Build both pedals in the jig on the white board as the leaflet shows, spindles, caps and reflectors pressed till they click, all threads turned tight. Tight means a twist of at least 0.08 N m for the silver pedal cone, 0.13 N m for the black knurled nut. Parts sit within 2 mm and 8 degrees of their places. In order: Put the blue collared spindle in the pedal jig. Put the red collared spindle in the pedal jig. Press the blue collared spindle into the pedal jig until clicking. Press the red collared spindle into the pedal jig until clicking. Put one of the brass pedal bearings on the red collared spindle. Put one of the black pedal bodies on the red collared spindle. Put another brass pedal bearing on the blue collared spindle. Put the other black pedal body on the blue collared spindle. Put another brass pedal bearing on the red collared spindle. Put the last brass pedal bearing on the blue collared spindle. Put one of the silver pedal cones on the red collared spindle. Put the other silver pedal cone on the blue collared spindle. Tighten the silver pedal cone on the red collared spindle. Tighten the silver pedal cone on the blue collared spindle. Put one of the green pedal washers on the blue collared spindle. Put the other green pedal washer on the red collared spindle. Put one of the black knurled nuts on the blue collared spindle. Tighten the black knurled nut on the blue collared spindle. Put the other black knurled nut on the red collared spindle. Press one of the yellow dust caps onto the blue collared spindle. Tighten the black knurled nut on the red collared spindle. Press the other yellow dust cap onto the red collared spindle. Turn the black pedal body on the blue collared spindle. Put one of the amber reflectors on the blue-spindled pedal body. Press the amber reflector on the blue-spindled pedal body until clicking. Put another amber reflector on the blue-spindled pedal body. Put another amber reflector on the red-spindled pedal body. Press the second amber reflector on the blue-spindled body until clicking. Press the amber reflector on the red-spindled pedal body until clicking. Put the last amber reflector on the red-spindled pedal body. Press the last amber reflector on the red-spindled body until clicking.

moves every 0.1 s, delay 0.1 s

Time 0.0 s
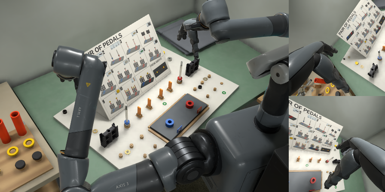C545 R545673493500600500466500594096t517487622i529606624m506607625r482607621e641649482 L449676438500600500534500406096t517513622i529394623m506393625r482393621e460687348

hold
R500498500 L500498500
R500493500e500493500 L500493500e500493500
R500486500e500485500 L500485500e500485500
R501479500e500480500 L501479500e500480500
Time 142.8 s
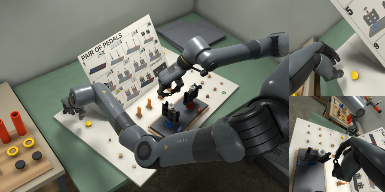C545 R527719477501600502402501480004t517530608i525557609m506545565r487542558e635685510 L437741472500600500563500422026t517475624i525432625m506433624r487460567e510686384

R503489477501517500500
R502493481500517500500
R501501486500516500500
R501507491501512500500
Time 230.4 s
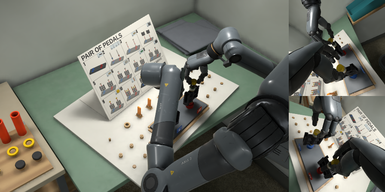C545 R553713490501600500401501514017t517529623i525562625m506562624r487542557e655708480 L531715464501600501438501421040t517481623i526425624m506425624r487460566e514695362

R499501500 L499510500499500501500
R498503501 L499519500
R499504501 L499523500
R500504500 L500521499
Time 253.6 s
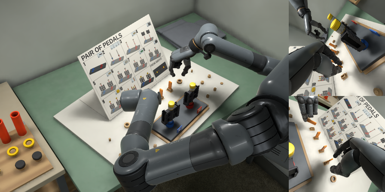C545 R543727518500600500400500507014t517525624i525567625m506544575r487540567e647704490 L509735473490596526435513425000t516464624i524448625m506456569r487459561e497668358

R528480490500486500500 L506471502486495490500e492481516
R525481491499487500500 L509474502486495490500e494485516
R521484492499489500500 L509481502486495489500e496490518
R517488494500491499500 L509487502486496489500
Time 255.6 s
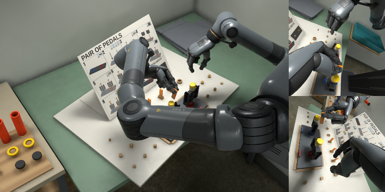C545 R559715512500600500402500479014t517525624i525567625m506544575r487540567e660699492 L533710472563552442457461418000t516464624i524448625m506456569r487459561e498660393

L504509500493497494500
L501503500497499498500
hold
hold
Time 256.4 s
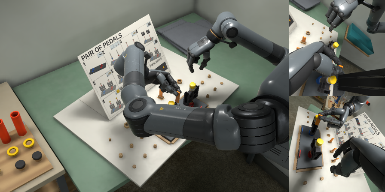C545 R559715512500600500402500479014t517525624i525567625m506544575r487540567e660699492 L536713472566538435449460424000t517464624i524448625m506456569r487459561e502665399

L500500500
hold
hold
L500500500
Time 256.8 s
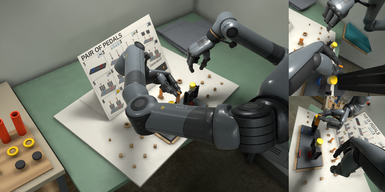C545 R559715512500600500402500479014t517525624i525567625m506544575r487540567e660699492 L536713472565538434446462425000t517464624i524448625m506456569r487459561e503665400

hold
L500501500t501495499
hold
L500501499
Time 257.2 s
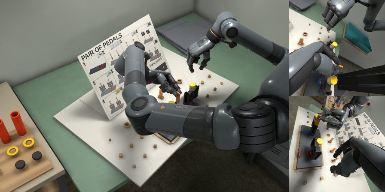C545 R559715512500600500402500479014t517525624i525567625m506544575r487540567e660699492 L536714472565538434446462425000t516464624i524448625m506456569r487459561e503665400

L500501500
L500502500
hold
L500501500
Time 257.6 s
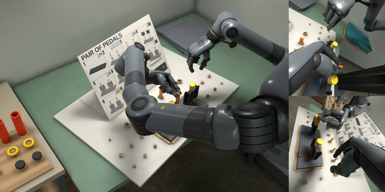C545 R559715512500600500402500479014t517525624i525567625m506544575r487540567e660699492 L536714472565538434446462425000t516464624i524448625m506456569r487459561e503665400

L500501499
L499502499
L498502499
L499501499
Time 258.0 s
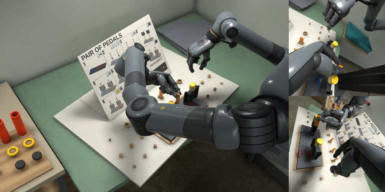C545 R559715512500600500402500479014t517525624i525567625m506544575r487540567e660699492 L535715472565538434446462425000t516464624i524448625m506456569r487459561e503666400

L499501499
L500501499
L500502499
hold
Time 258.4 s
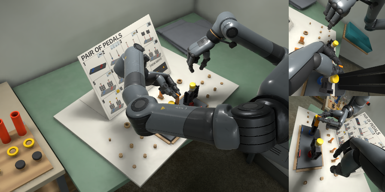C545 R559715512500600500402500479014t517525624i525567625m506544575r487540567e660699492 L535715471565538434446462425000t516464624i524448625m506456569r487459561e503666400

L500501500
L500501500
L500502500
hold
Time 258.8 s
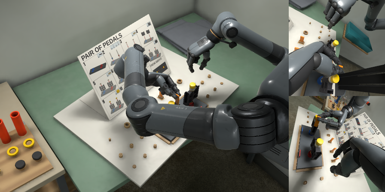C545 R559715512500600500402500479014t517525624i525567625m506544575r487540567e660699492 L535716471565538434446462425000t516464624i524448625m506456569r487459561e504666400

hold
hold
L500501500
L500503500500499500500
L500506501500497500500
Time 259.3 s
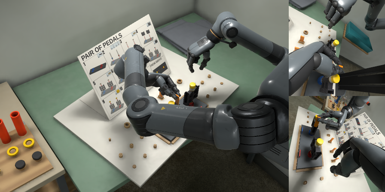C545 R559715512500600500402500479014t517525624i525567625m506544575r487540567e660699492 L535717471565538434446462425000t516464624i524448625m506456569r487459561e504666400

L499507501500496500500
L499507500500497500500
L499506500500497500500
L500504500
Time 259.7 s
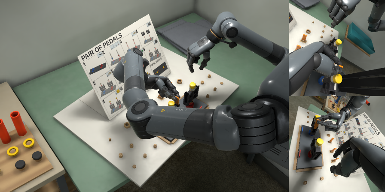C545 R559715512500600500402500479014t517525624i525567625m506544575r487540567e660699492 L535720472568538437449462423000t516464624i524448625m506456569r487459561e504668399

hold
hold
Lt501496499i500504499
Lt500499500i500501500
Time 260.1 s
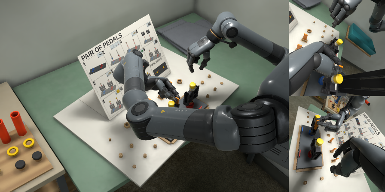C545 R559715512500600500402500479014t517525624i525567625m506544575r487540567e660699492 L535720472569538438451462422000t516464624i524448625m506456569r487459561e504668399

Lt500501500i500499500
Lt500501500
Lt500502500i500498500
Lt501502500i501495500
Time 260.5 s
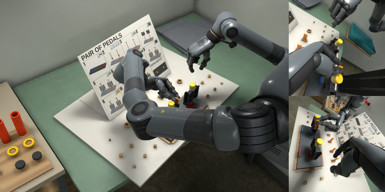C545 R559715512500600500402500479014t517525624i525567625m506544575r487540567e660699492 L535720472569538438450462422000t515466624i524449625m506456569r487459561e504668399

Lt501505499i501487501m500500501r500500501
Lt501505499i501487499m500500503r500500503
Lt501505499i501492498m500500505r500500504
Li500499499r500500504
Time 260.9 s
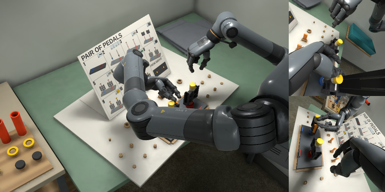C545 R559715512500600500402500479014t517525624i525567625m506544575r487540567e660699492 L535720472569538438450462422005t517468623i525438625m506456571r487459563e504668399

Lm500500503
L499499500
Li500501500r500500501
L499498500t500504501
L499497500
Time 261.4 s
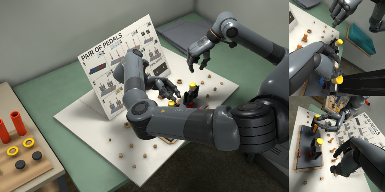C545 R559715512500600500402500479014t517525624i525567625m506544575r487540567e660699492 L535720472569538438450462422005t517469622i525439625m506456575r487459566e504668399

L498495501t499504502
L497493502
L496490503t499497500
L496488504t500495499e498491504
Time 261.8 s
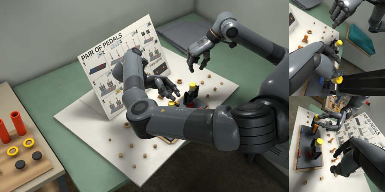C545 R559715512500600500402500479014t517525624i525567625m506544575r487540567e660699492 L534718472569538438450462422009t517473624i525439625m506456575r487459567e504668399

L497492503
hold
Lt500499500
hold
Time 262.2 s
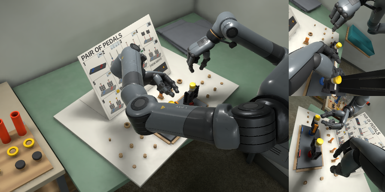C545 R559715512500600500402500479014t517525624i525567625m506544575r487540567e660699492 L533715474568538438451462422004t517469623i525439625m506456575r487459567e503665400

L500500500500499501500t500503500i500497500
L501500499500495506500
L501499497500490510500
L502499495500488512500
L502499495500487513500
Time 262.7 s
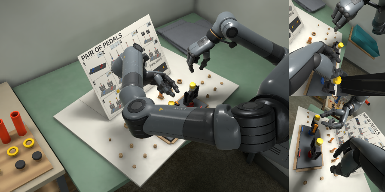C545 R559715513500600500402500479014t517525624i525567625m506544575r487540567e660699492 L533715474570543443460458419008t517471623i525436625m506456575r487459567e500663395

L502499496500487513500
L503499496500487513500
L503500496501488513500
L503500496501488513500
